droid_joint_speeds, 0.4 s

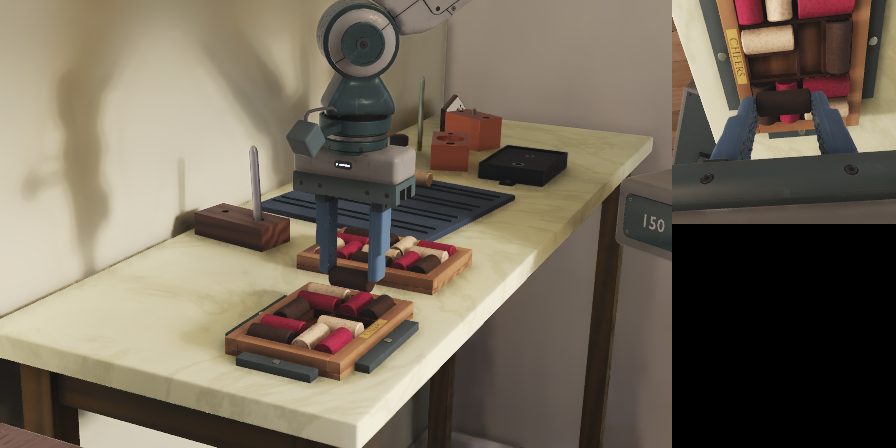R joints -14 47 -32 88 29 53 -55, 631 -74 889, 0 0 -100, 46 -89 0, 43. Torso joints 511. Base. Camera 1238 738 1248, -56 -77 -30, -81 58 2

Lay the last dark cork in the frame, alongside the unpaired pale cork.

[-0.01, 0.10, 0.05, -0.09, 0.01, -0.02, 0.04, 0.67, 0.000, 0.000, 0.000, 0.000]
